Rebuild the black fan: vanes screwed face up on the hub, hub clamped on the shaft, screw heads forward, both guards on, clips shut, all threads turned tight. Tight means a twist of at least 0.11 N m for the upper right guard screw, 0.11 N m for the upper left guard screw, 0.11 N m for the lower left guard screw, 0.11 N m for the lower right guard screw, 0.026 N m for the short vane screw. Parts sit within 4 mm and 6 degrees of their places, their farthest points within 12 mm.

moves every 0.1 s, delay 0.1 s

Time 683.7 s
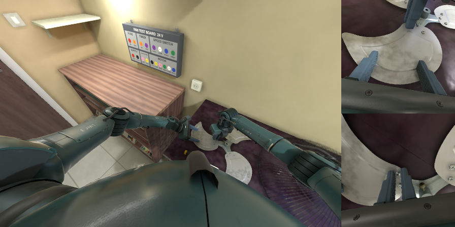C549 R570659338500600500597500526011e597584272 L542659342583555495494499400072e450581311 E511549

R501502501500442501500
R501502501500441501500
R501502501500441500500
R500502502500441500500
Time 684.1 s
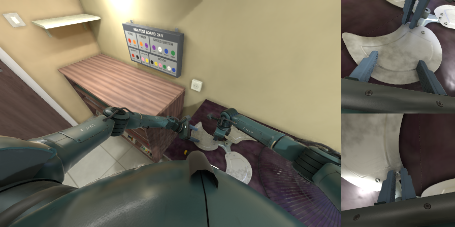C549 R570659338500600500544500590011e598581273 L542659342583555495494499400072e450581311 E511549

R500501502500442501500e501497502
R500501502500441501500
R501502501500441500500
R501502501500442500500
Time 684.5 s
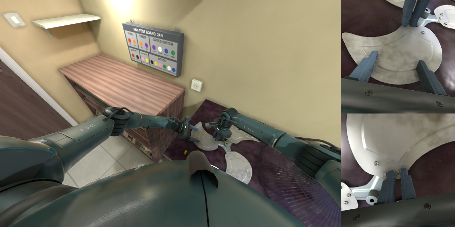C549 R570659338500600500460500592011e599579275 L542658342583555495494499400072e450581311 E511549

R501502501500442500500
R501502501500441500500
R500502502500441501500
R500502502500445501500
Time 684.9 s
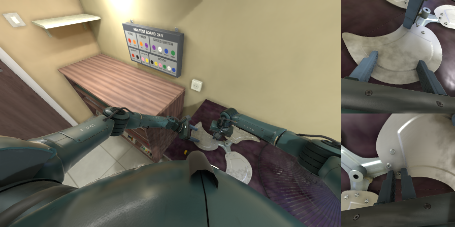C549 R570659338500600500405500531011e600576276 L542658342583555495494499400072e450581311 E511549

R500502501500465500500
R501502501500486500500
hold
hold
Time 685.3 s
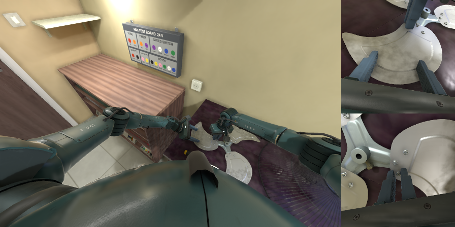C549 R570659338500600500401500489011e600574277 L542658342583555495494499400072e450581311 E511549

hold
R500503501500504500495
R500503501500525500500
R501503501499547500500
R501503501499558500500
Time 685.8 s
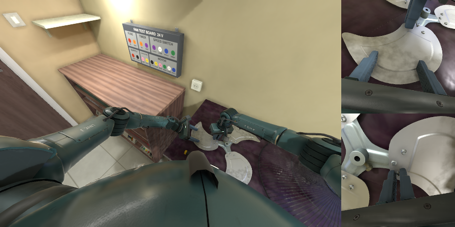C549 R570659338500600500400500504008e600575277 L542658342583555495494499400072e450581311 E511549

R501503501499561500497
R500503500499562500500
R500503500499562501500
R500503501499562501500
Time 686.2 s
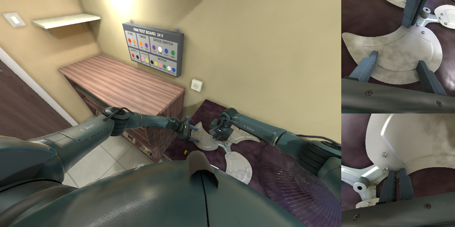C549 R570659338500600500437500577008e599577276 L542658342583555495494499400072e450581311 E511549

R500503501499561500500
R500503501499562500500e496510495
R499503501499562500500
R500503501499561500500
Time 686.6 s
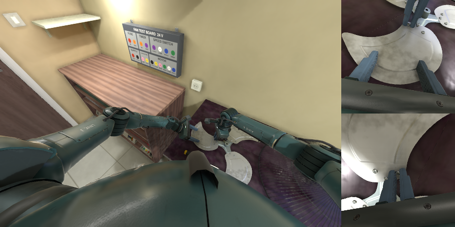C549 R570659338500600500520500598008e599580274 L542658342583555495494499400072e450581311 E511549

R500503502499561500500
R501503501499562500500
R501503501500562500500
R501503501499561500500
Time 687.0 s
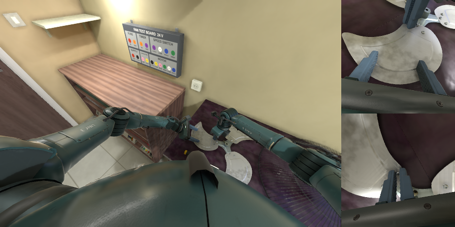C549 R570659338500600500588500547008e597583272 L542659342583555495494499400072e450581311 E511549

R501503501499561500500
R501503501499561500500
R500503501499561500500e492512494
R500503501499561500500
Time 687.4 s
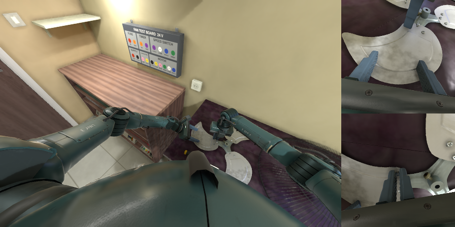C549 R570659338500600500592500462008e596586270 L542659342583555495494499400072e450581311 E511549

R500503501499557500503
R500503501499537500500
R500503501499515501500
hold
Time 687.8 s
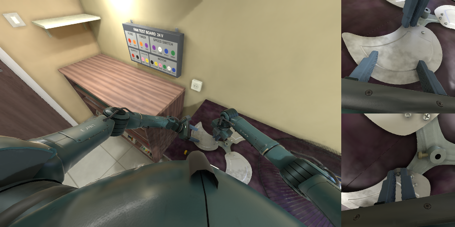C549 R570659338500600500542500409011e593590269 L542659342583555495494499400072e450581311 E511549

hold
hold
R500502501
hold
hold
R500502501500500500496
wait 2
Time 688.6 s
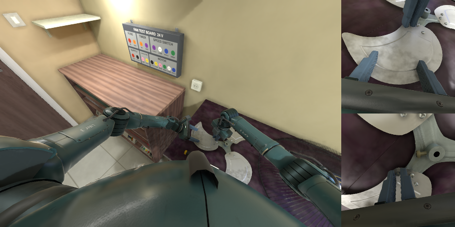C549 R570659338500600500539500408009e593590268 L542659342583555495494499400072e450581311 E511549

R500502501499500500497
R500502502499511500500
R500502502499531500500
R500502502500547501500
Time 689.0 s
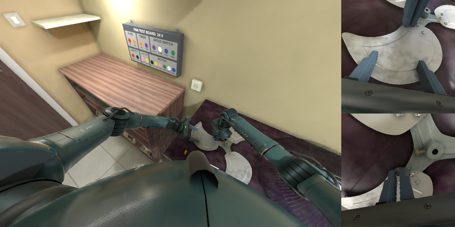C549 R570659338500600499529499404007e592590269 L542659342583555495494499400072e450581311 E511549

R500503502500553500500
R500503502500553500500
R500503502500553500500
R501503502500542501500
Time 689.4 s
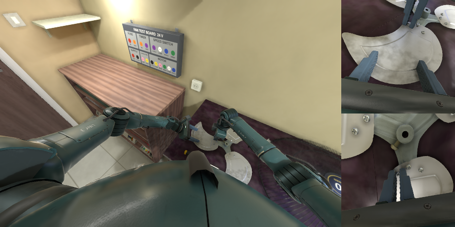C549 R570659338500600500456500410008e590593267 L542659342583555495494499400072e450581311 E511549

R501503502499522501500
hold
hold
R501503501500500500504
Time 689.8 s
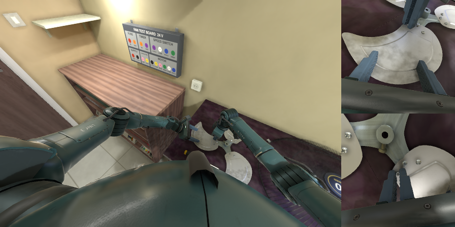C549 R569659338500600500432499426007e588595266 L542659342583555495494499400072e450581311 E511549

hold
hold
R502502502
hold
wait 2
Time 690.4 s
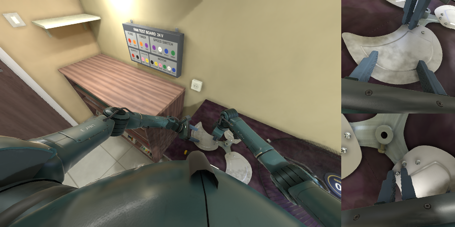C549 R569660338500600500432499426011e588595266 L542659342583555495494499400072e450581311 E511549

hold
R501499502
R501495502
R500494502
R500496501500497500503
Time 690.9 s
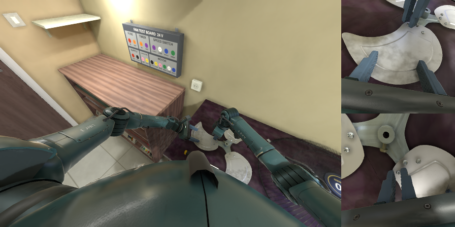C549 R570658338500600500432500426011e588595266 L542659342583555495494499400072e450581311 E511549

R500498500500479500500
R501500499500459500500
R501502496500450500500
R502502494500448500500
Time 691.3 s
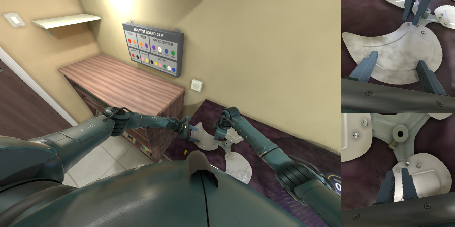C549 R570657337500600500465500406014e591593266 L542659342583555495494499400072e450581311 E511549

R502502493500447500500
R502502492500448501500e512495496
R502502493500448501500e511496496
R502501494500448500500
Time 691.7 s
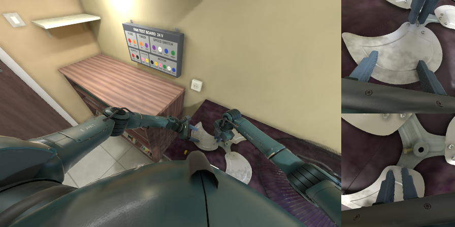C549 R570657334500600500540500408014e596590265 L542658342583555495494499400072e450581311 E511549

R501501496500447500500
R501501497500451500500
R501502499500469500500
hold
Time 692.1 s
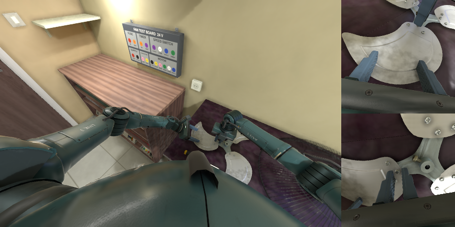C549 R571656331500600500590500457014e601587265 L542658342583555495494499400072e450581311 E511549

hold
hold
R500503502
R499504503
R499506503
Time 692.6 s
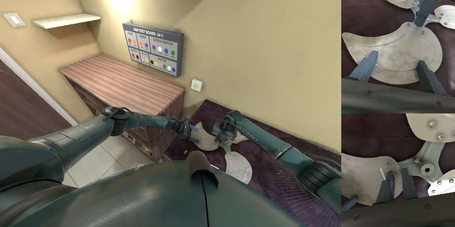C549 R571656331500600500592500460014e601587265 L542658342583555495494499400072e450581311 E511549

R500507503
R501508501
R500507501
R500507501
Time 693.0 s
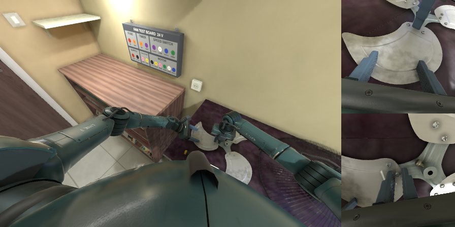C549 R570659332500600500592500460014e600587266 L542658342583555495494499400072e450581311 E511549

R500508501
R501501501
R501501501
hold
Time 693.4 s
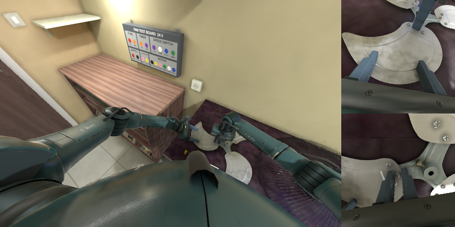C549 R570659332500600500592500460014e599587266 L542658342583555495494499400072e450581311 E511549

hold
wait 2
R501501504500500500497
R502500506
R501500506
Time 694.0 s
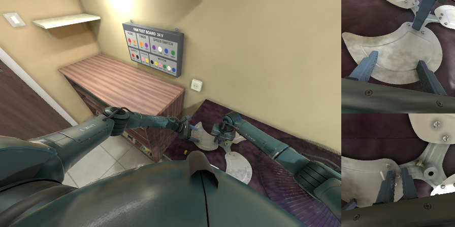C549 R571659332500600500592500460013e599587266 L542658342583555495494499400072e450581311 E511549

R499501503
R497502497
R496502493
R499502493
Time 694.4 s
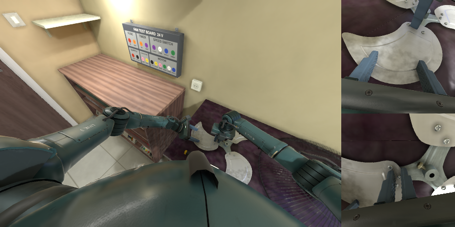C549 R570659333500600500592500460012e599587266 L542658342583555495494499400072e450581311 E511549

R503502498
R506501504
R506501509
R503501510
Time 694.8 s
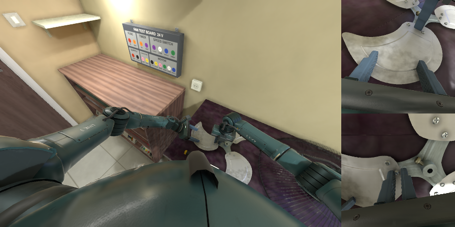C549 R570659331500600500592500460012e600587265 L542658342583555495494499400072e450581311 E511549

R499501506
R495501498
R495502493
R499502493
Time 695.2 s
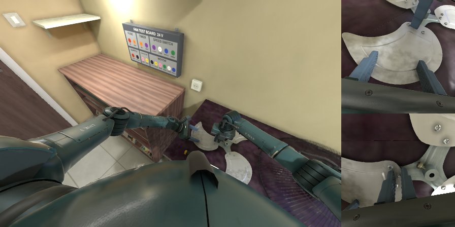C549 R570659333500600500592500460012e599587266 L542658342583555495494499400072e450581311 E511549

R503502498
R506502505
R506502509
R503501509
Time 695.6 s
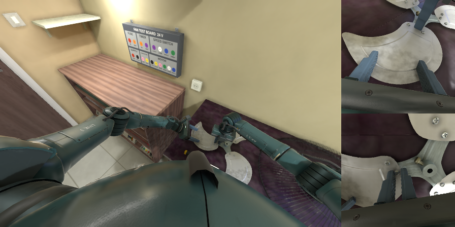C549 R570659331500600500592500460012e600587265 L542658342583555495494499400072e450581311 E511549

R498501505
R495501499
R495502493
R499502493
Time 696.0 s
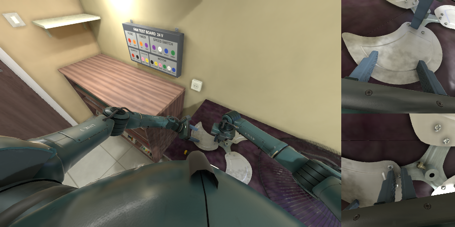C549 R570659333501600500592500460012e599587266 L542658342583555495494499400072e450581311 E511549

R503502497
R506502505
R506501510
R503501509
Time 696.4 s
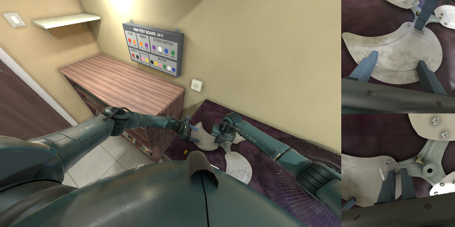C549 R570659331500600500592500460012e600587265 L542658342583555495494499400072e450581311 E511549

R498501505
R495502498
R495502493
R499502493
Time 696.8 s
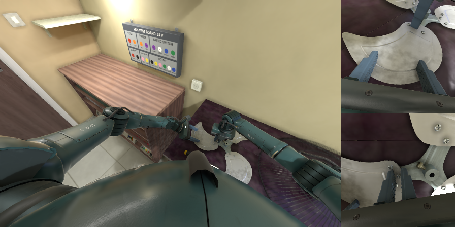C549 R570659333501600500592500460012e599587266 L542658342583555495494499400072e450581311 E511549

R503502498
R506502505
R506501509
R502501509
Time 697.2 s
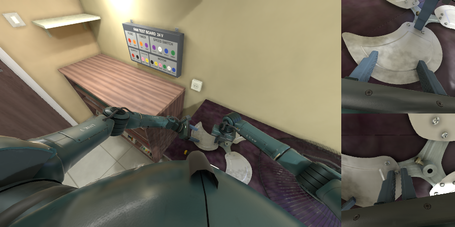C549 R570659331500600500592500460012e600587265 L542658342583555495494499400072e450581311 E511549

R498501505500500500500
R495501499
R496502493
R499502493
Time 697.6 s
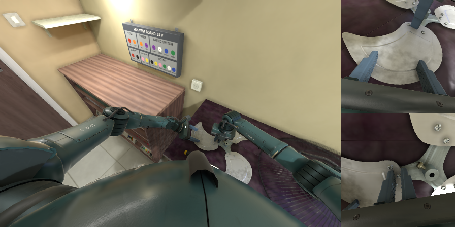C549 R570659333500600500592500460012e599587266 L542658342583555495494499400072e450581311 E511549

R503502497
R506502505
R506501510
R503501509
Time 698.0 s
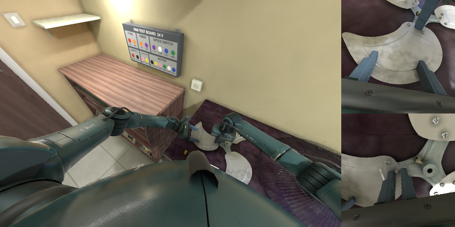C549 R570659331500600500592500460012e600587265 L542658342583555495494499400072e450581311 E511549

R498502505
R495502498
R495501493
R499501494
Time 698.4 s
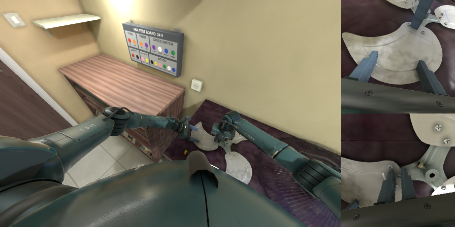C549 R570659333500600500592500460012e599587266 L542658342583555495494499400072e450581311 E511549

R503502498
R506502504
R506502509
R504501509
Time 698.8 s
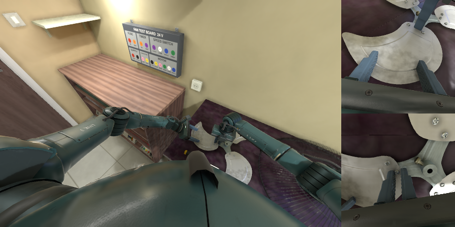C549 R570659331500600500592500460012e600587265 L542658342583555495494499400072e450581311 E511549

R501501505
R499501500
R498502497
hold
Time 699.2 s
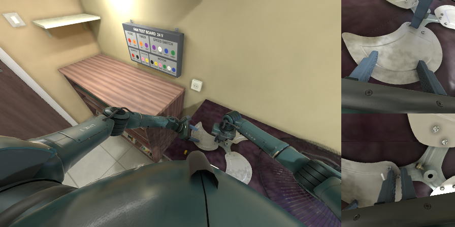C549 R571659333500600500592500460011e600587266 L542658342583555495494499400072e450581311 E511549

R499502500
hold
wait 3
R502502504
R503502506
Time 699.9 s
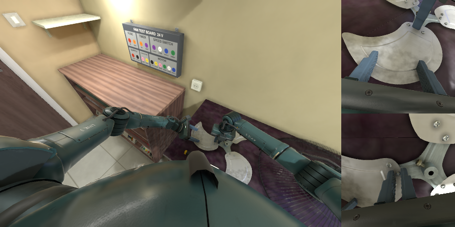C549 R570659332500600500592500460011e600587266 L542658342583555495494499400072e450581311 E511549

R502502506
R499502503
R497501498
R496501493
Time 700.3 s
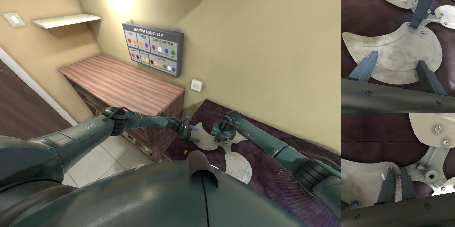C549 R571659333500600500592500460011e599587267 L542658342583555495494499400072e450581311 E511549

R499502493
R503502497
R507502504
R506501510
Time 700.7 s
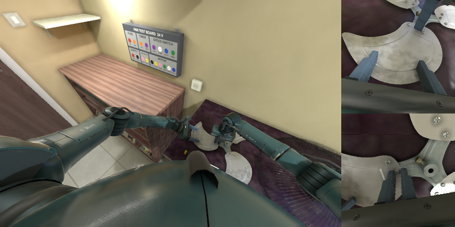C549 R570659331500600501592500460011e600587265 L542658342583555495494499400072e450581311 E511549

R503501509
R499501505
R496502499
R495502494
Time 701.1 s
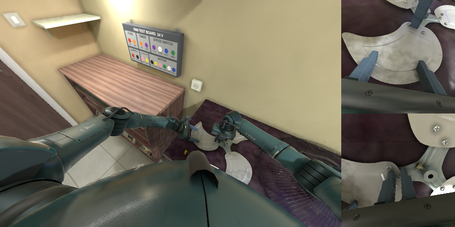C549 R571659333500600500592500460011e599587266 L542658342583555495494499400072e450581311 E511549

R499502493
R503502497
R507502504
R506501510
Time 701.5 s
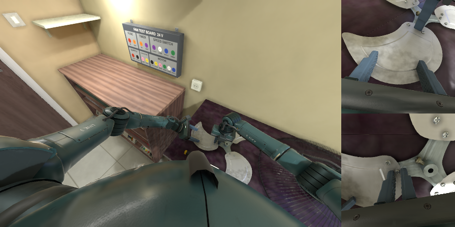C549 R570659331500600501592500460011e601587265 L542658342583555495494499400072e450581311 E511549

R503501510
R499501506
R496502499
R496502493
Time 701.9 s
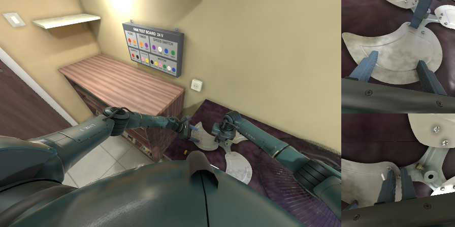C549 R571659333500600500592500460011e599587267 L542658342583555495494499400072e450581311 E511549

R499502493
R504502497
R506502504
R506501509
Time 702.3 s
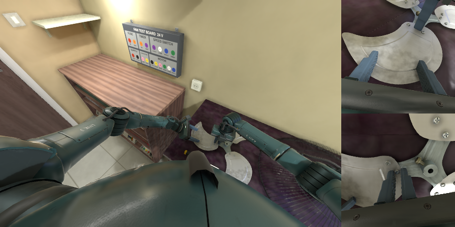C549 R570659331500600501592500460012e601587265 L542658342583555495494499400072e450581311 E511549

R503501510
R499501506
R496502499
R496502494
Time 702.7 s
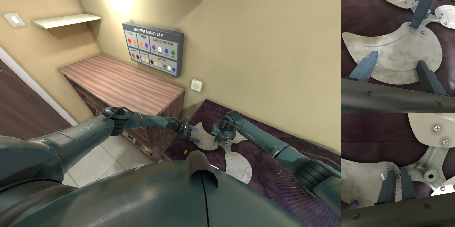C549 R571659333500600500592500460011e599587266 L542658342583555495494499400072e450581311 E511549

R500502494
R503502497
R506502504
R506501509
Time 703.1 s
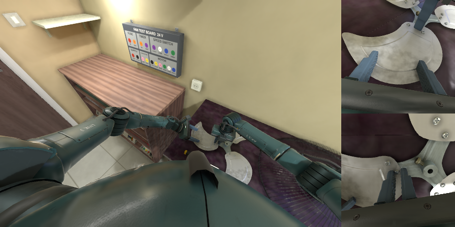C549 R570659331500600501592500460011e601587265 L542658342583555495494499400072e450581311 E511549

R503501510
R499501506
R496502499
R496502494
